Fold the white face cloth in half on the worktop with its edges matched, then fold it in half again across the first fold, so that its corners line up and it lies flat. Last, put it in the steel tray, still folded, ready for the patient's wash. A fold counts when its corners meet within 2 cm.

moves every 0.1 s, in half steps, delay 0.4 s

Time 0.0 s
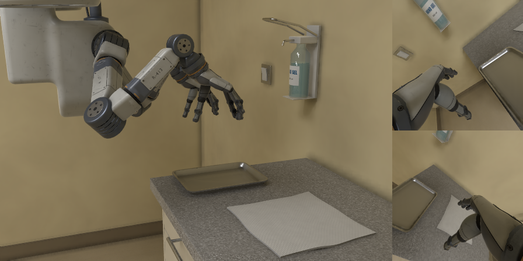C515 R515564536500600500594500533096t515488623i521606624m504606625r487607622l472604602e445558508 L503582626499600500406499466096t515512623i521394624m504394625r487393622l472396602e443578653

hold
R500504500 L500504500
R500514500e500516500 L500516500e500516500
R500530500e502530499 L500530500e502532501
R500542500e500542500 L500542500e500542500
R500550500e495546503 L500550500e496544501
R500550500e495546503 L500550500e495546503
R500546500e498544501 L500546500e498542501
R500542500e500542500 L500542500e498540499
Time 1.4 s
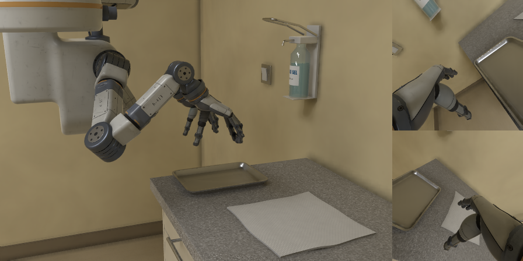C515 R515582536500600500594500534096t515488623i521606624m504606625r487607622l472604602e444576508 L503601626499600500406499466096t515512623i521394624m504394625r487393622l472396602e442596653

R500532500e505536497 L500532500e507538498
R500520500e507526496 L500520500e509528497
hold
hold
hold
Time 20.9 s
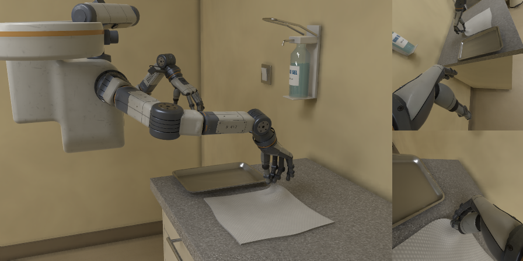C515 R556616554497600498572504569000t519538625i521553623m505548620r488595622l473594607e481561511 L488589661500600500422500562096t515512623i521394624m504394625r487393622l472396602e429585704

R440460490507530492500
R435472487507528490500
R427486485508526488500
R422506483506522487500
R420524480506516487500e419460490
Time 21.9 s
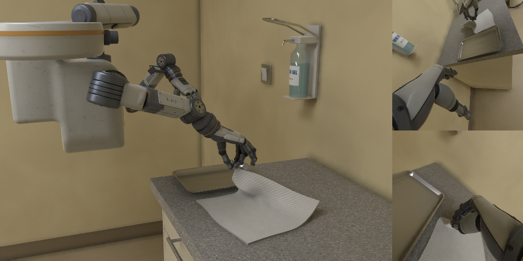C515 R524606548518598506593481533000t520539625i521552623m505549621r488595622l473594607e445538497 L487589661500600500422500562096t515512623i521394624m504394625r487393622l472396602e429585705

hold
hold
hold
hold
hold
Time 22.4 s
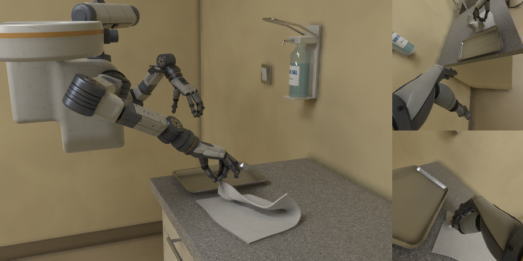C515 R516613546523597508592476531000t520539625i521552623m505549621r488595622l473594607e436542496 L487589661500600500422500562096t515512623i521394624m504394625r487393622l472396602e429585704

hold
hold
hold
hold
R489506497
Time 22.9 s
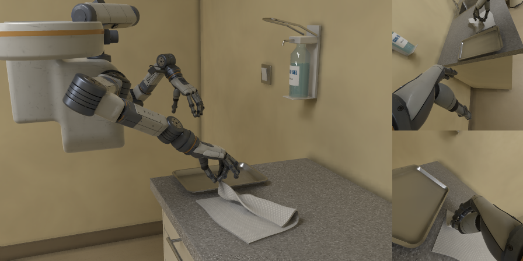C515 R516613546522597508592476531000t520539625i521552623m505549621r488595622l473594607e436541496 L487589661500600500422500562096t515512623i521394624m504394625r487393622l472396602e429585704

R475512493501498498500
R470516489
R470518489499498498500
R472524489
R478528491501500498500
R483530493501500496500
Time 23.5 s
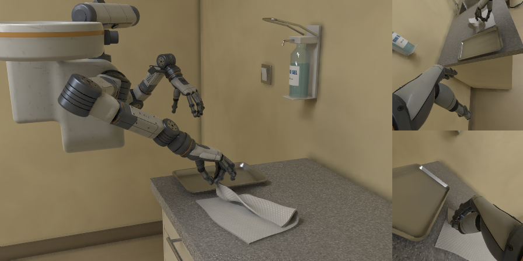C515 R513615545523597508592475532000t520539625i521552623m505549621r488595622l473594607e433542496 L487589661500600500422500562096t515512623i521394624m504394625r487393622l472396602e429585704

R489528497
R496518499
hold
R500504500
hold
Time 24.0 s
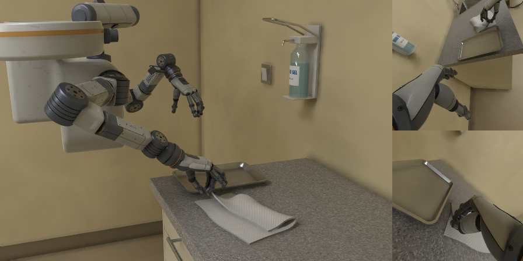C515 R507622542526596509590472532000t520538625i521552623m505550621r488595622l473594607e424549497 L487589661500600500422500562096t515512623i521394624m504394625r487393622l472396602e429585704

Rt498492500
Rt497480500
Rt496477500
Rt497481499
hold
hold
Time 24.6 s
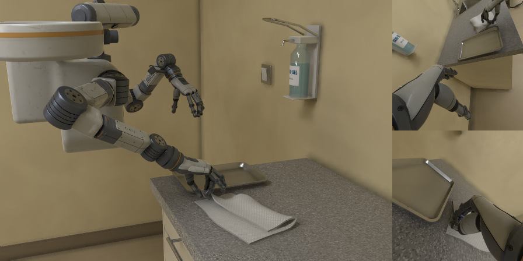C515 R506623542526596508590472532002t520533625i521551622m505549621r488595622l473594607e424549497 L487589661500600500422500562096t515512623i521394624m504394625r487393622l472396602e429585704

Rt500499500
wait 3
R495472494501504504500t498502500i499534503m499532505r500487500l500489502
R494446492500510508500t498496500i499542502m499545504r500493500l500495502
R502446488500518508500i498544497m499542500
R514460481500524508500i498527494m500530495
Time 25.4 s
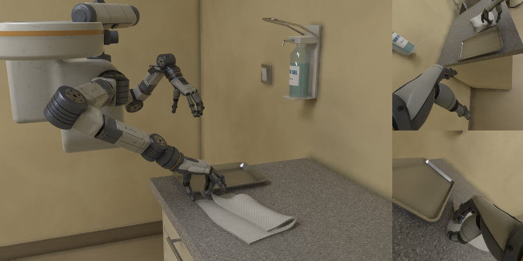C515 R506623542526596508591473532024t517511624i521550622m505548621r488595622l473594607e424549497 L487589661500600500422500562096t515512623i521394624m504394625r487393622l472396602e429585704

R521470479500530508500
R522480482500534508500i498503498m501507498
R525482480502536509500i499496501m501499501
R528484477500536508500i499491503m501496502
R531486474500536508500i499488504m501492503
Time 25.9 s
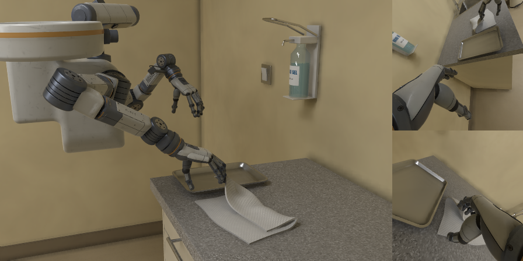C515 R507612538520598505596479518081t515507624i520604621m503602622r488587622l473589609e426537498 L487589661500600500422500562096t515512623i521394624m504394625r487393622l472396602e429585704

R533486472500534506500i499487503m501491502
R536488469500534506500i499488502m501492502
R537494467500534508500i500490501m502493501
R534496470500536506500i500492501m502495501
R528498477503536505500
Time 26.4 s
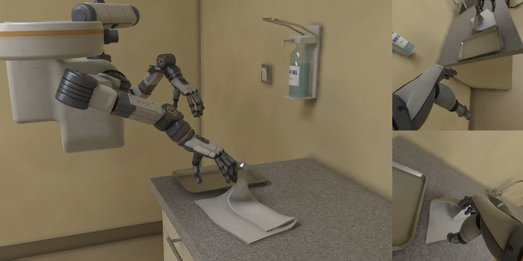C515 R514608533513599500598487488077t515506624i520599623m503598623r488588622l473589609e433538497 L488589661500600500422500562096t515512623i521394624m504394625r487393622l472396602e429585704

R526500476505536504500m501499500
R526502476505534504500i499498501
R528504477503536503500i499499501
R528504475503536503500i499500500
R531506472505536504500i499501500
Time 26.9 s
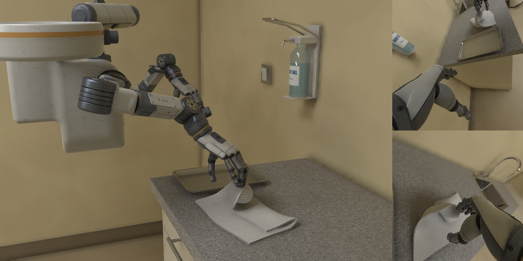C515 R523606524506600499588494452064t515507624i521585625m504586625r488588622l473589609e446543496 L487589661500600500422500562096t515512623i521394624m504394625r487393622l472396602e429585704

R531508472505536506500i499502500
R531508472503534505500i499503500
R532506470503534503500i499503499m500499500
R532506470505536504500i499504499
R532508470505536504500
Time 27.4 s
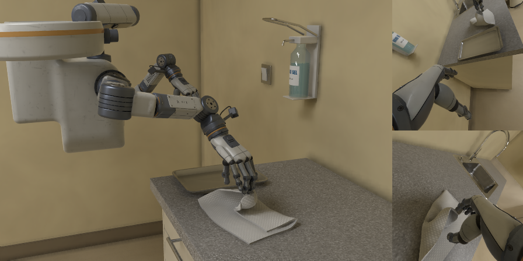C515 R530607518503600502569500428063t515507624i521583626m504587625r488588622l473589609e455546497 L487589661500600500422500562096t515512623i521394624m504394625r487393622l472396602e429585704

R531508472503536503500i499504500
R532506470503536503500i500504500m501498500
R529506471505534506500
R528508475503532503500m501497500
R517504486502518501500
